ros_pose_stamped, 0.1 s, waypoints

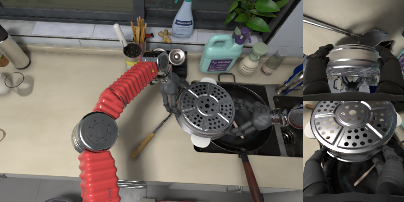R 575 -143 884, 21 67 -71, 95 -31 -1, 126, tips 16 -73 146, 18 76 146, -18 60 149, -18 -60 149. L 646 79 888, -14 -46 -88, 95 -30 0, 106, tips 18 63 149, 18 -59 149, -18 -74 145, -18 75 145. Camera 242 190 1661, 45 1 -89, 5 -100 2
right_pose: {position: {x: 0.5746, y: -0.1431, z: 0.8837}, orientation: {x: -0.749, y: -0.543, z: -0.306, w: 0.226}}
right_gripper: {position: 0.1261}
right_thumb: {thumb_x: 0.0163, thumb_y: -0.0729, thumb_z: 0.1463}
right_index: {index_x: 0.0184, index_y: 0.0758, index_z: 0.1456}
right_middle: {middle_x: -0.0184, middle_y: 0.0596, middle_z: 0.1494}
right_ring: {ring_x: -0.0184, ring_y: -0.0596, ring_z: 0.1494}
left_pose: {position: {x: 0.6462, y: 0.0793, z: 0.8884}, orientation: {x: 0.782, y: 0.572, z: -0.199, w: 0.147}}
left_gripper: {position: 0.1061}
left_thumb: {thumb_x: 0.0184, thumb_y: 0.0634, thumb_z: 0.1488}
left_index: {index_x: 0.0184, index_y: -0.0587, index_z: 0.1490}
left_middle: {middle_x: -0.0184, middle_y: -0.0742, middle_z: 0.1452}
left_ring: {ring_x: -0.0184, ring_y: 0.0752, ring_z: 0.1451}

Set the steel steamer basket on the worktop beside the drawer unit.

right_pose: {position: {x: 0.5700, y: -0.1114, z: 0.8872}, orientation: {x: -0.747, y: -0.545, z: -0.308, w: 0.225}}
right_gripper: {position: 0.1168}
right_thumb: {thumb_x: 0.0183, thumb_y: -0.0651, thumb_z: 0.1479}
right_index: {index_x: 0.0184, index_y: 0.0637, index_z: 0.1499}
right_middle: {middle_x: -0.0184, middle_y: 0.0611, middle_z: 0.1490}
right_ring: {ring_x: -0.0184, ring_y: -0.0611, ring_z: 0.1490}
left_pose: {position: {x: 0.6375, y: 0.0951, z: 0.8906}, orientation: {x: 0.782, y: 0.571, z: -0.203, w: 0.147}}
left_gripper: {position: 0.1062}
left_thumb: {thumb_x: 0.0184, thumb_y: 0.0635, thumb_z: 0.1488}
left_index: {index_x: 0.0184, index_y: -0.0587, index_z: 0.1499}
left_middle: {middle_x: -0.0184, middle_y: -0.0596, middle_z: 0.1500}
left_ring: {ring_x: -0.0184, ring_y: 0.0608, ring_z: 0.1496}
